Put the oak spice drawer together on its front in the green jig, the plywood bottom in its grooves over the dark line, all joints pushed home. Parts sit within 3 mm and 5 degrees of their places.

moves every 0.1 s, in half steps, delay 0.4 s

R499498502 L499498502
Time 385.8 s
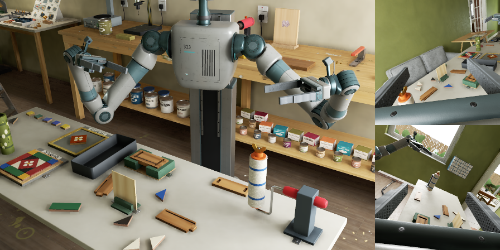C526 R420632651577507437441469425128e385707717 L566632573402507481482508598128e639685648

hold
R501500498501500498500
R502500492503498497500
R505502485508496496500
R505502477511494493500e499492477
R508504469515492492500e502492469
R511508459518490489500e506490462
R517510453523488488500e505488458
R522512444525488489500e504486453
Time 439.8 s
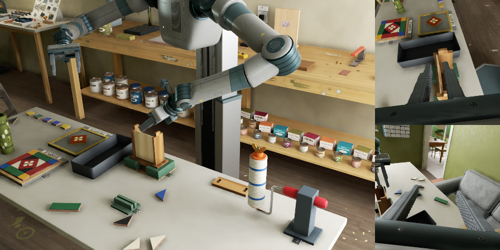C526 R376628637527529408404500472083e362612784 L452673602438564545559500581025e569592558

hold
hold
L499500504
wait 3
L503488503498508499540
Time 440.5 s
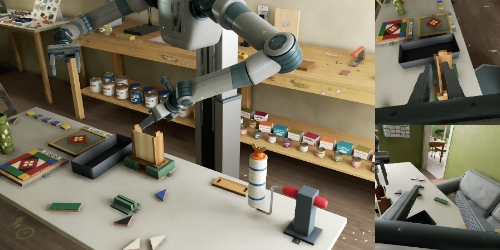C526 R376628637527529408404500472083e362612784 L453671602438564545559499581025e570591558

L505476504498518499540
L511462506498530499540
L517456505500538500527
L526456504502544501500
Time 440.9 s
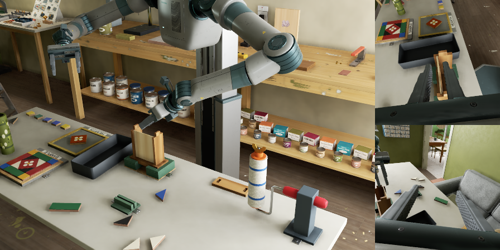C526 R376628637527529408404500472083e362612784 L453671602438564545559499581025e570591558

L534460500502546501500
L541468496500548500500
L548476494500548500500
L556484490500548500500
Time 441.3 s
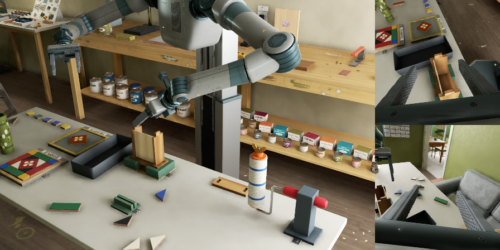C526 R376628637527529408404500472083e362612784 L455665603448565555572500569091e569590557

L560490490500548500500
L565494487500546500500
L568498484500546500500
L573502481500546500500
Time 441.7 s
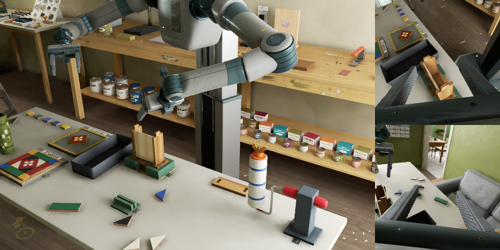C526 R376628637527529408404500472083e362612784 L462660602465565568589500546091e567590556

L573502481500548500500
L574504479500548500500
L572504479500548500500
L574504479501548498500
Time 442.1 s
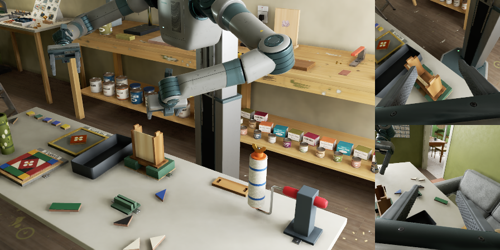C526 R376628637527529408404500472083e362612784 L473660599485564575598500520091e565591556

L572502479499548497500
L572502479498548499500
L572502477498548499500e481502494
L572502477500548500500e485502495
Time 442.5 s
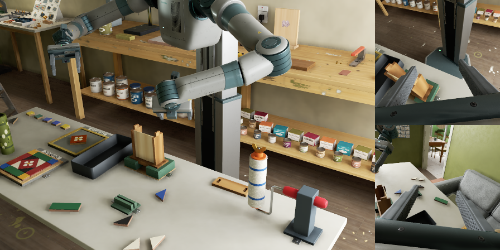C526 R376628637527529408404500472083e362612784 L485660595506564576600501492091e563592555

L571502474500548500500e487500496
L571502474500548500500
L571502474498546499500
L571502474498546499500
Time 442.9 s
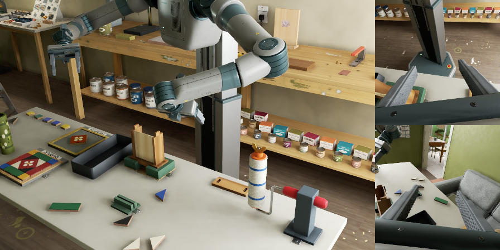C526 R376628637527529408404500472083e362612784 L498661591528565571593500464091e560593555

L570502472498546499500
L567504473500548500500
L565506473501548498500
L561510473501548498500
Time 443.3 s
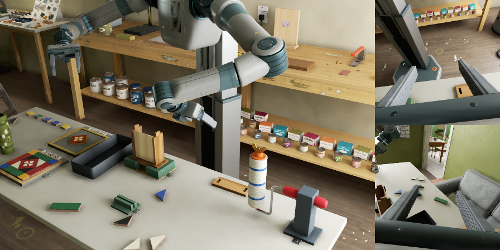C526 R376628637527529408404500472083e362612784 L510662586546565561580500439091e560592554

L556514476500548500500
L549520478500548500500
L542526480498548499500e492506498
L536534480498546499500e487506496
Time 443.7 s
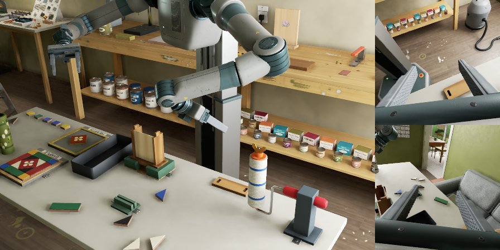C526 R376628637527529408404500472083e362612784 L522663581561564546559500419091e561592554

L527538481500546500500
L520544483500546500500
L514550488500548500500e470520495
L509556490499548502500e461514492
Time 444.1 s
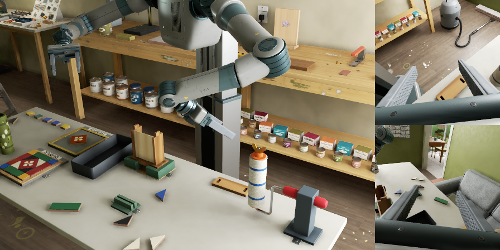C526 R376628637527529408404500472083e362612784 L530667577572564526534500406091e561593555

L505560491499548502500e461516492
L501562492499546502500e461526496
L499562491500546500500
L499562491500546500500
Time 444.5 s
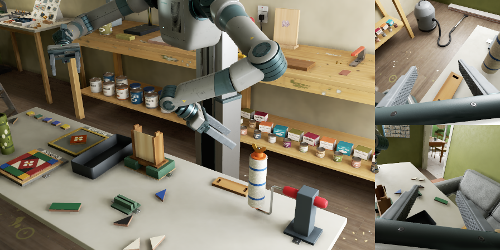C526 R376628637527529408404500472083e362612784 L534675573577564505507500400091e558596554

L498564493499546502500
L498562493499546502500
L496558494499544502500
L497548495500536500500
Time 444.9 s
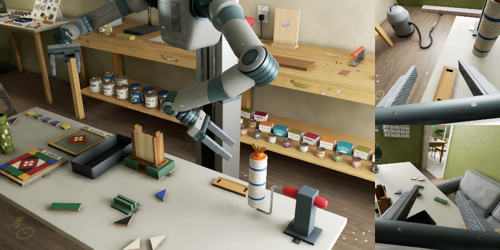C526 R376628637527529408404500472083e362612784 L534686571575564484479501402091e552599553

L497536497500528500500
L499520497
L500508500499508502500
hold
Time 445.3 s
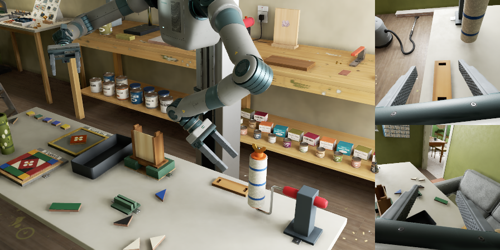C526 R376628637527529408404500472083e362612784 L533697570568564464453500412091e547607555

hold
hold
hold
hold
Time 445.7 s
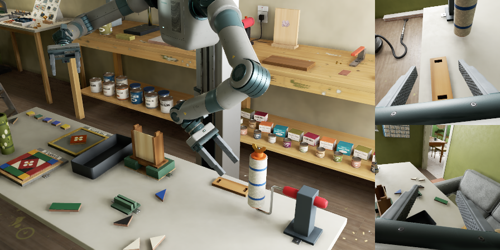C526 R376628637527529408404500472083e362612784 L533701569564564458445500417091e546610556

hold
L502500501
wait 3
L505516497500500500484
L510534495
L515554492
L518562491
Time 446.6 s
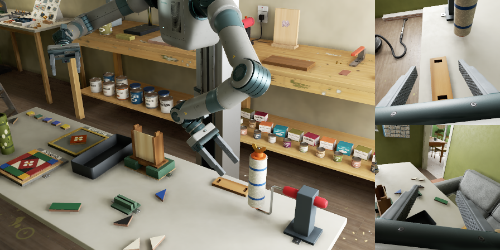C526 R376628637527529408404500472083e362612784 L533701569564565458445500417091e546610556

L513562492
L510556495
L504544499
L504534501500500500500
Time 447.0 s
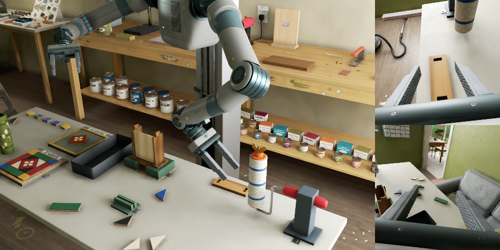C526 R376628637527529408404500472083e362612784 L534707568564564458445500417075e546612556

L501522503
hold
hold
hold
